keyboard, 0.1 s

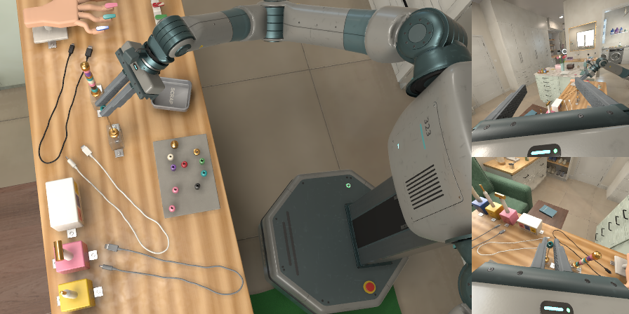R -218 1082 475, -64 67 -36, -49 0 87, 17. L -23 832 -59, -70 7 71, 72 0 70, 128. Base. Camera 2115, 8 95 31, 100 -9 0

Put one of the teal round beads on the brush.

R> f6 x17
